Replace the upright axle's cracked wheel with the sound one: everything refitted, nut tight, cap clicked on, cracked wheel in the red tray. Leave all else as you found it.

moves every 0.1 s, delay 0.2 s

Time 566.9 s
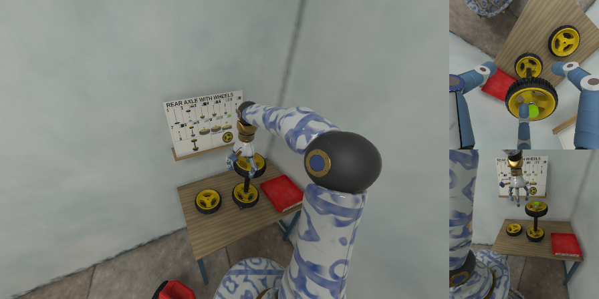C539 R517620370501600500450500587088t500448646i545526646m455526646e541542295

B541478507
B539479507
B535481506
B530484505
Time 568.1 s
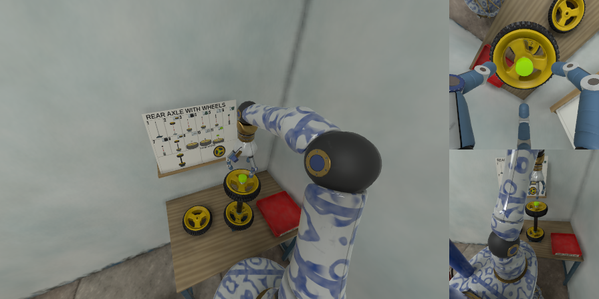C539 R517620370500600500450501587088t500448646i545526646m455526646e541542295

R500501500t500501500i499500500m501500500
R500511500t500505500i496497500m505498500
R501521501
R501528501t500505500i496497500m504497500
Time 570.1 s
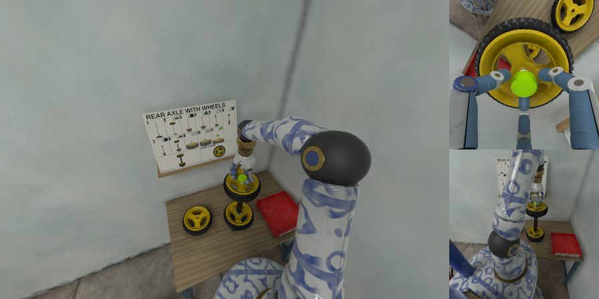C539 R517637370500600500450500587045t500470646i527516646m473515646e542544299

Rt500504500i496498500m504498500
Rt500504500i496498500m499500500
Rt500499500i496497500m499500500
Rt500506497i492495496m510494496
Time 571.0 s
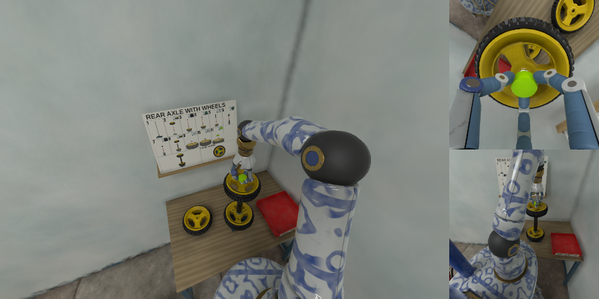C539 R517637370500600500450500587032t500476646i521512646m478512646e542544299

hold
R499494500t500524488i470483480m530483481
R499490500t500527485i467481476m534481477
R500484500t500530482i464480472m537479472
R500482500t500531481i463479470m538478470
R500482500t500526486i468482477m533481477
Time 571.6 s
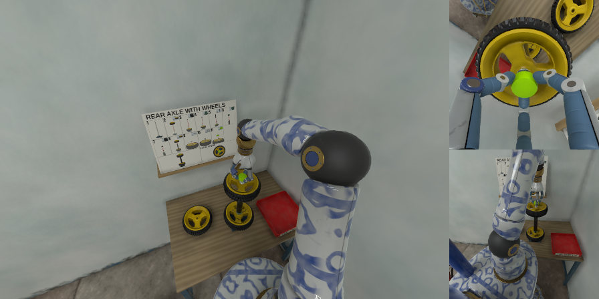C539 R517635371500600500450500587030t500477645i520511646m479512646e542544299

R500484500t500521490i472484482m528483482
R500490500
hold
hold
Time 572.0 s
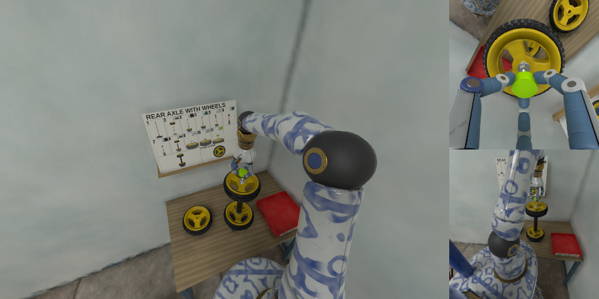C539 R517628371500600500450500587030t500478645i520512646m479512646e542543297

hold
R494501493
R486503486500501500500
R476505477500502500500
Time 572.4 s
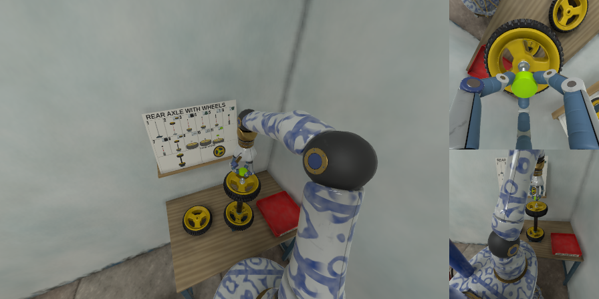C539 R517627370500600500450500587030t500477645i520511646m479512646e541543296

R470508471500502500500
R466511467500502500500
R464515466500503500500t500525486i469482478m532482478
R466523468499503500500t500528484i466480474m536480474
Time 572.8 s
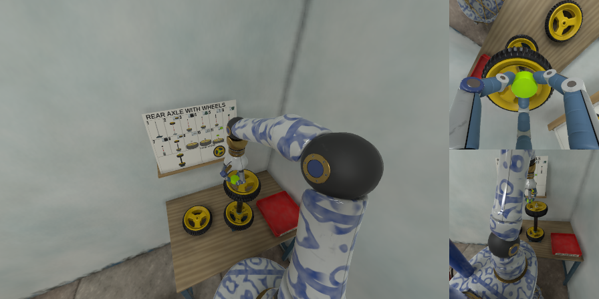C539 R507630362500600501452500588030t500477645i520511646m479512646e538540291

R469530471499502500500t500531482i463478470m538479471
R474537475500502500500m538479470
R477542478500503501500
R478544480500503501500t500530482
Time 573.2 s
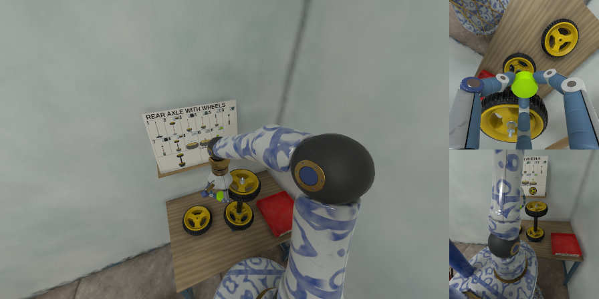C539 R493640348501600500456500590030t500478645i520511645m479512646e533539289

R479544481500502501500
R479545481500502500500e484515525
R479545481500503500500
R479545481500503501500
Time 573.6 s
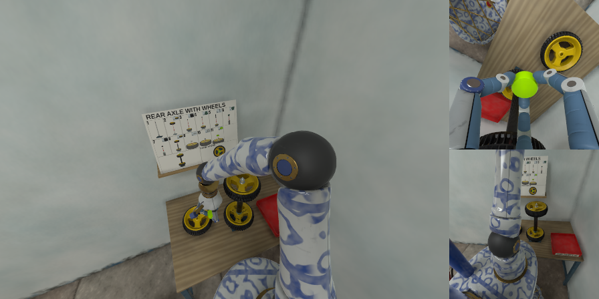C539 R482661338501600500460500591030t500478645i520511645m479512645e527543297

R479544480501502501500
R479544481501502500500
R479544481500503500500
R479545481500503501500
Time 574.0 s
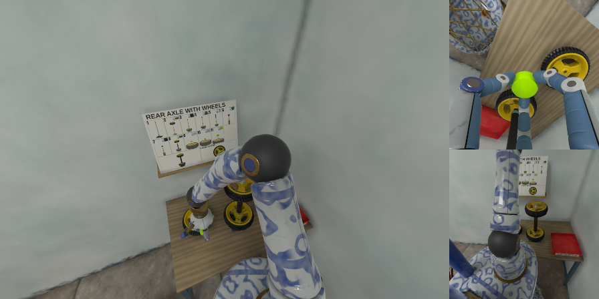C539 R473681329501600500463501593030t500478645i520511646m480512645e516551307

R480544481501503501500i462479469m537478471
R480544481
R479544481501502500500
R480545483501503500500
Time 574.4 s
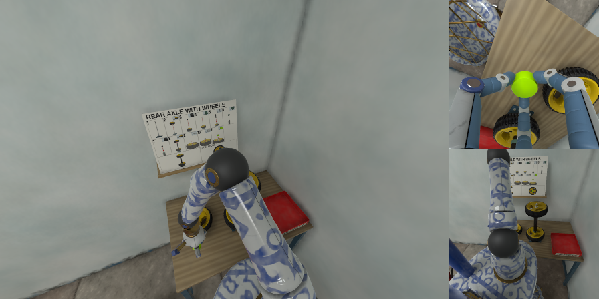C539 R464701321501600499468501595030t500478645i520511645m479512645e498563311

R483546485501503501500
R488542489501502501500
R493536494501502501500
R497526497
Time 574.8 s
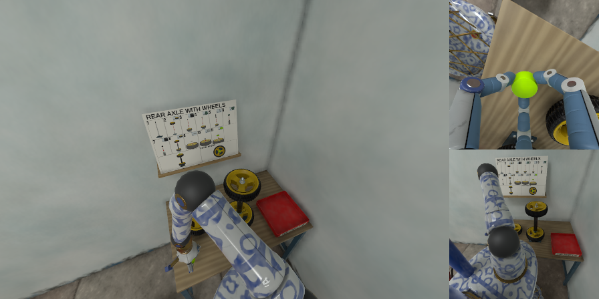C539 R456721313501600499471501596030t500478645i520511645m479512645e479578308

R499518499
R500513501t500528484i465480473m535480475
R500510500500500500500t500523488i471483480m529484481
R500505500t500521490i472484482m528485484
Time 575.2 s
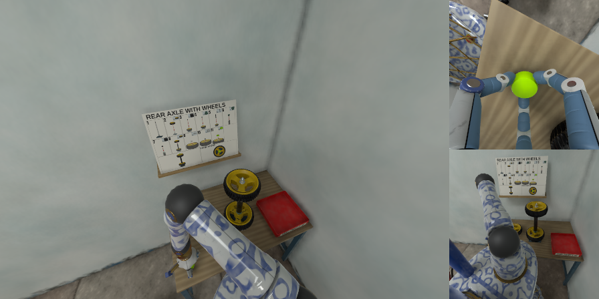C539 R454732312500600500472500596030t500478645i520511645m479511645e472589306

Rm528485483
Rt500525487i469482479m532482480
R500502500t500528484i466480474m535481475
Rt500523488i471484481m529484482
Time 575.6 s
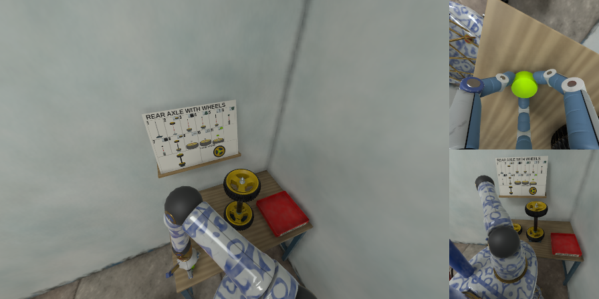C539 R454733313500600500473500596030t500477645i520511645m479512645e471591307

R500501500t500508497i489494496m511494496
R500500500t500499500i500500501m500500501
Rt500499500i501501500m499501500
Rt500499500i501501500m499501500
Rt500499500i502501500m499501500
Rt500495500i506504500m495503500
Rt500491500i508506500m493505500
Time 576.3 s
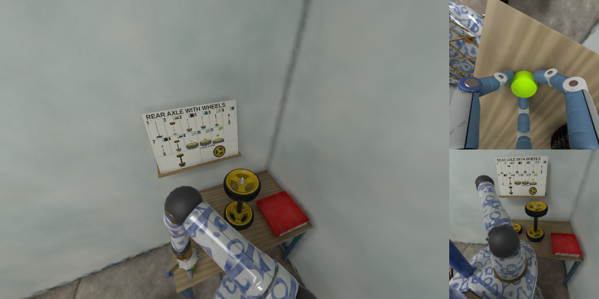C539 R454733313500600500472500596035t500474646i522512646m477512646e471591306

R500500500t500490501i509506501m492506501
R500496500t500491501i508506502m493505501
R500491500t500496501i507504502m494504501
R500483500500502500500t500501500i501501500m499500500
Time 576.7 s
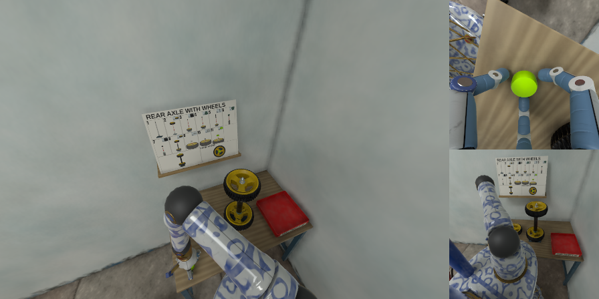C539 R454733313500600500472500596051t500465646i529517646m471517646e471591306

R501474501500505500500t500503500i498498500m502499500
R507464506500514500500m503498500
R512457511500522500500i498498500e528463505
R516454514500526500500e534461505
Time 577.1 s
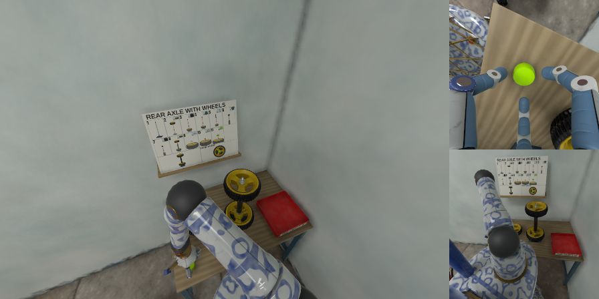C539 R455724313500600500478500598055t500465647i531518647m469518647e474585306

R518454517499527499500e536463502
R519454518499528499500i499500500e537464498
R520453519500528499500
R520453518500528499500
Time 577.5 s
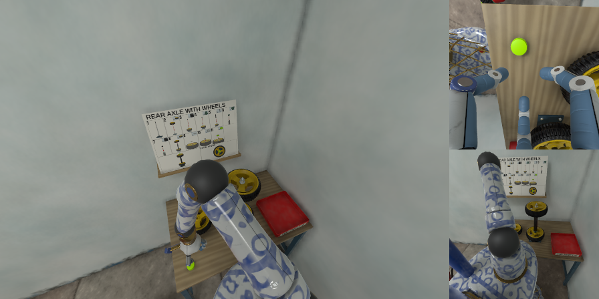C539 R462704320500600500517500599052t500466647i530517647m470517647e487568307

R519454518499528500500
R519454519499528500500
R520453519500528499500
R520453518500528499500
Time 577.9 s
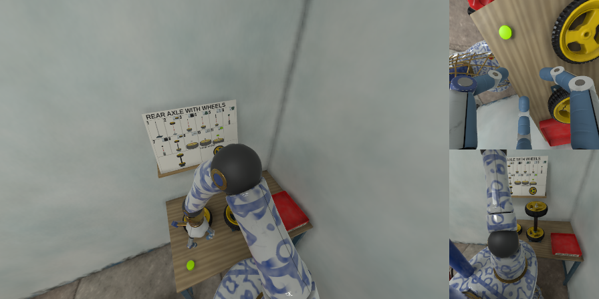C539 R470684327499600500556500583052t500466647i529517647m470517647e502553302

R520453519499528499500
R520453519499528499500
R519453519500528499500
R519453519500528499500
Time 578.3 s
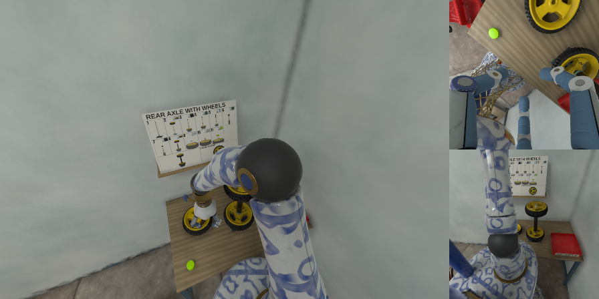C539 R479663335499600500585500553052t500466647i529517647m470517647e513543292

R520454519500528499500
R522456521500528499500
R526459523500528499500
R532467526499528499500
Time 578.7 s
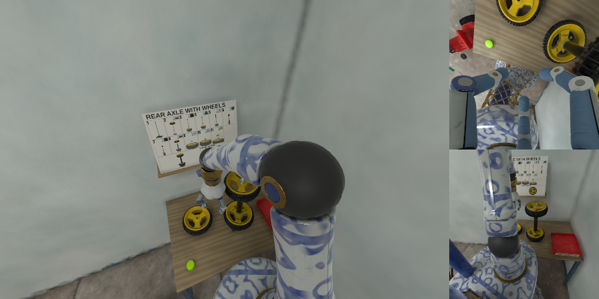C539 R487643343499600501599500514052t500466647i529517647m470517647e521538284

R537475529499528499500
R541484531500528499500
R541491531500527499500
R536501531500525499500
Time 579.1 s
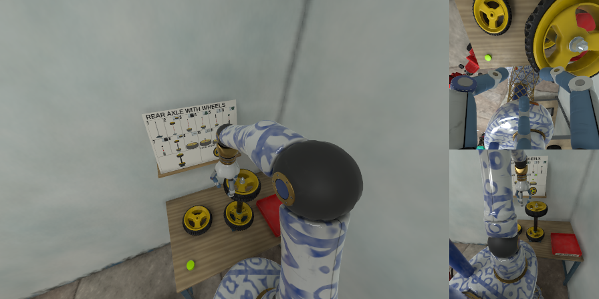C539 R501630355500600500596500473052t500466647i529517647m470517647e524537283

R529509531501523499500
R518513524501518499500
R509512516501512500500
R503507508
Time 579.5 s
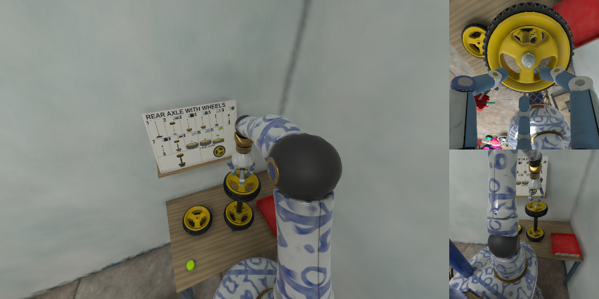C539 R516631368500600499580500440052t500466647i529517647m470517647e525540291

hold
hold
hold
R501507500500497500500t500505500i495497500m504498500
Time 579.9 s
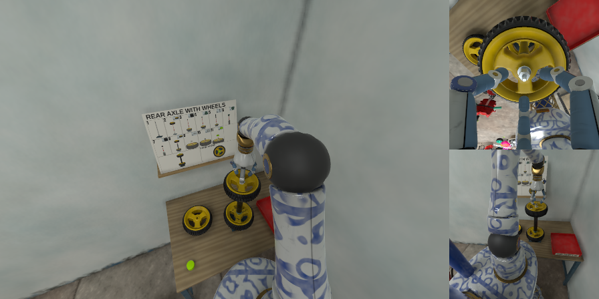C539 R517634371500600500575500434052t500466647i529517647m470517647e524543295

R501513500500495500500
R500515500500496500500t500505500i495497500m504498500
R500513500t500505500i495497500m504497500
R500508500t500505500i495497500m504497500
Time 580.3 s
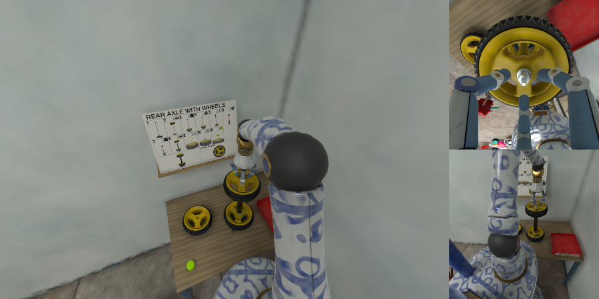C539 R517638371500600500578500438044t500470647i525515647m473515647e524543296

Rt500505500i495497500m504498500
Rt500505500i495497500m505498500
Rt500505500i495497500m504498500
Rt500505500i495497500m504497500
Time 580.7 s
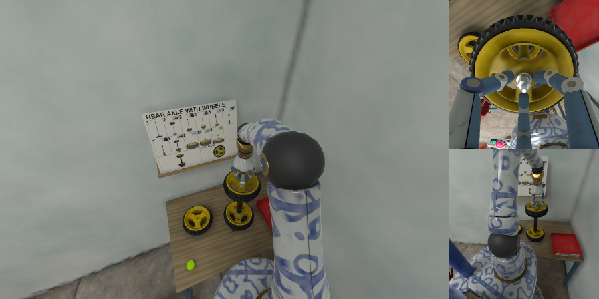C539 R517641371500600500579500438033t500476647i520512647m478513647e524544298

Rt500505500i495497500m504497500
Rt500505500i495497500m504497500
Rt500505500i495497500m505498500
Rt500505500i495497500m505498500
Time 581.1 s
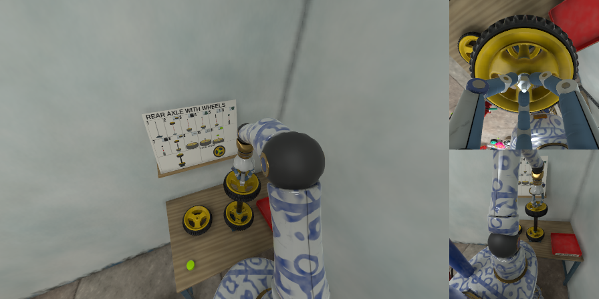C539 R517641371500600500579500438020t500482647i515508647m482510647e524544298

Rt500501500i499499499m505498500
Rm505497500
Rt500506497i492495496m505497497
R500500500500496500500t500513494i483490491m513492492
R500500500500478500500t500518491i477487486m518489487
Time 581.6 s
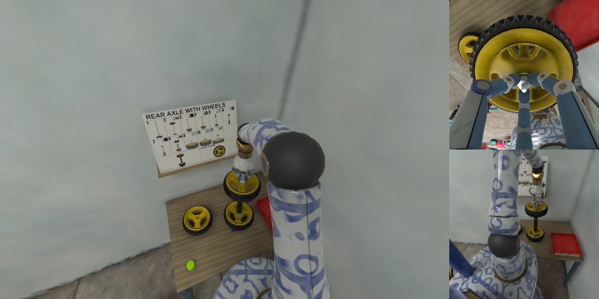C539 R517640371500600500579500438014t500484647i513508648m487508647e524544298

R500499500500459500500
R500499499499451500500t500516492i480486487m519491488
R500499499499449500500t500518490i481483485m524492485
R500499498499448501500t500520489i481480484m528493483
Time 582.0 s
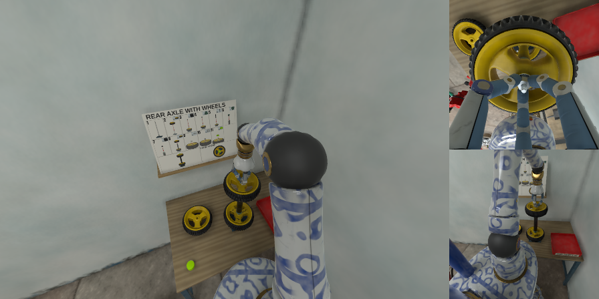C539 R517641371500600500594500466011t500486647i509509647m486505646e525544298

R501499498500448501500t500522487i478478481m530491480
R501499499500449501500m528489481
R500499499499449501500i474482480m526488482
R500499500499449500500e511500503
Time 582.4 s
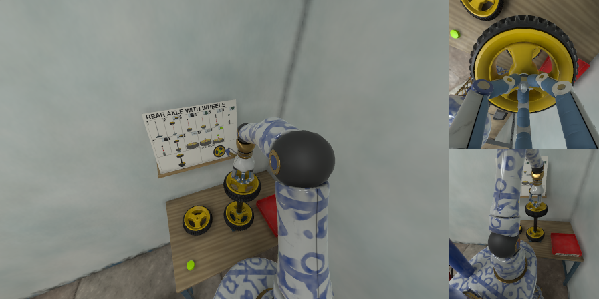C539 R517641371500600500595500532011t500486647i510507647m487506646e528544298

R500499500500448500500
R500499500500449501500
R500499500499449501500
R501499500499449500500
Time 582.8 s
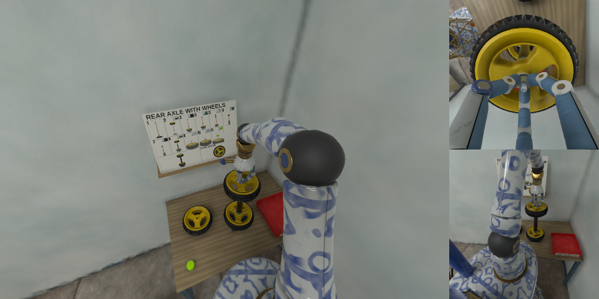C539 R517641371501600500546500589010t500486647i512506647m489507646e532544299

R501499500500449500500
R500499500500449500500
R500499500500449500500
R501499500499449500500
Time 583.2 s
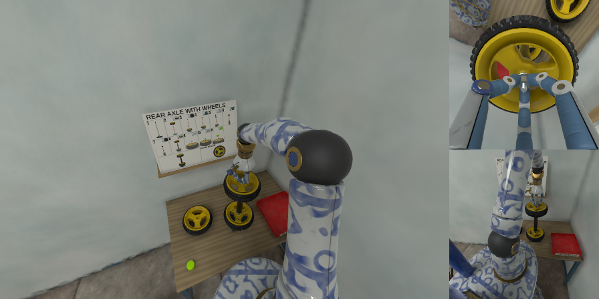C539 R517641371500600500471500596010t500487647i512506647m489507646e536544300

R501499500499449500500i473483479m524487482
R501499500500449501500
R501499500500449501500
R500499500500449500500
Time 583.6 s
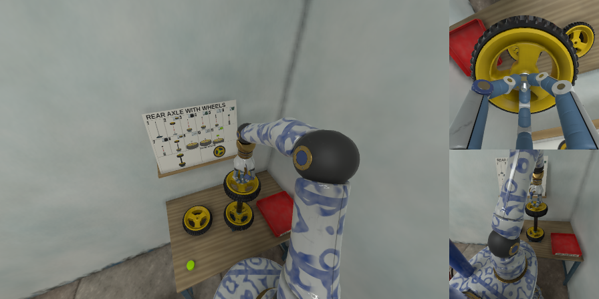C539 R517641371500600500408501540010t500487646i512506647m489507646e540545301

R500498500500449500500
R501498500500449500500
R501499500500449500500
R501498500500449501500e515505503
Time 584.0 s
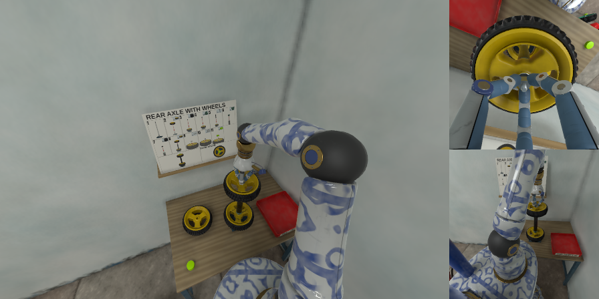C539 R517641371500600500406500465010t500487646i512506647m489507646e544546302

R501498500500452501500
R501498500500470500500
R500498500500490500500
hold
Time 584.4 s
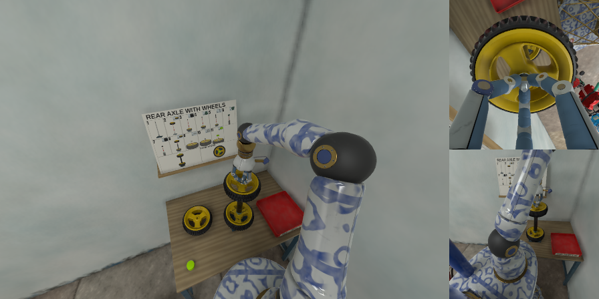C539 R517641371500600500456500410010t500487646i511507647m488507646e549548303

hold
R501498500501497500500t500511494i485490491m513492492
R501498500501495500500t500499500i499500500m501500500
R500499500500496500500i501500500m499500500
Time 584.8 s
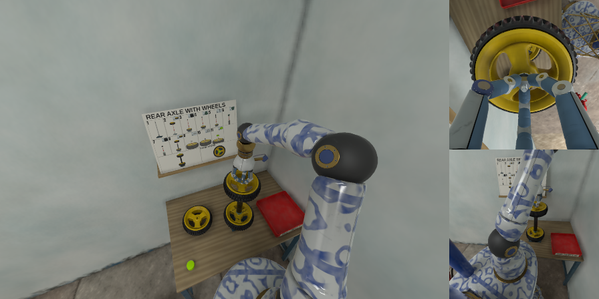C539 R517641371500600500464500407010t500487646i511507647m488507646e550548303

R500499500t500499500i502500500m499501500
Rt500498499i502500499m499501499
R500500500500504500500t500497499i502500499m499501499
R500500500500524500500t500493500i508504499m494504499
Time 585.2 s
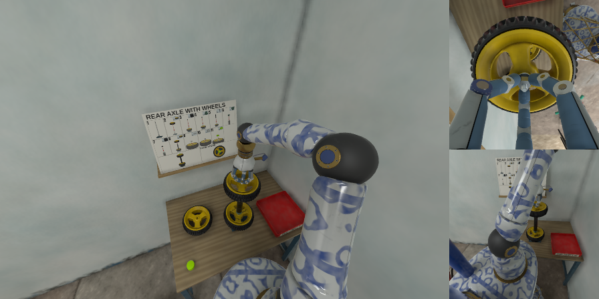C539 R517640371500600500469500405015t500485647i513508648m486508647e550548303

R500500500500546500500i506503499m494503500
R500500499500556500500m496502501
R500499500500558499500
R500500500500558499500
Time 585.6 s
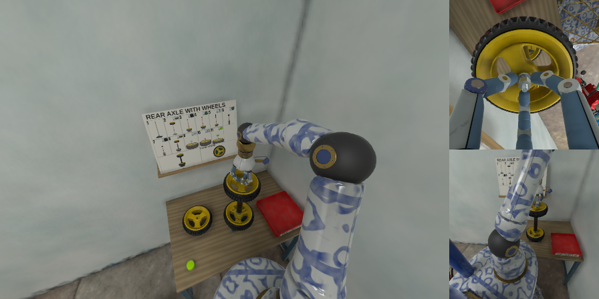C539 R517640371500600500438500421026t500479646i518510647m482511646e548547302

R500500500500558499500
R500500500500558500500
R500499500501558500500
R500499500501558499500
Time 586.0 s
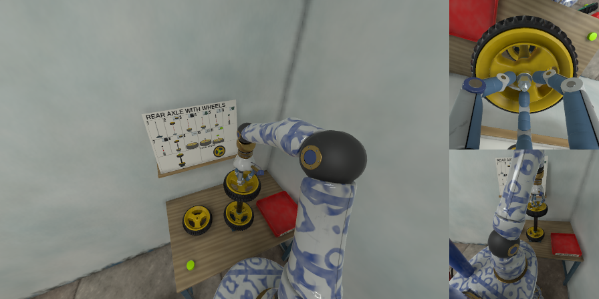C539 R517640371500600500400500497029t500478647i520511646m480512647e542545301

R500500499500558499500
R500500500500558500500
R500500500500558500500
R500500500500557499500
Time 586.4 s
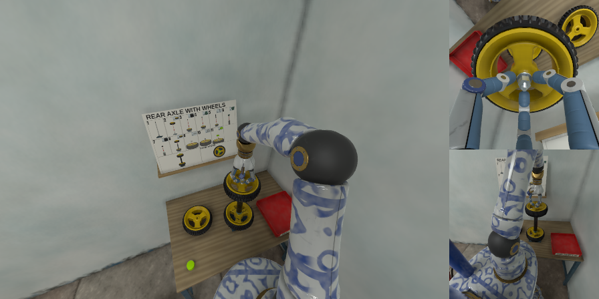C539 R517640371500600500433500575029t500478647i520511646m480512647e537544300

R500500500500558499500
R500499500501558500500
R500499500501558500500
R500500499500558499500
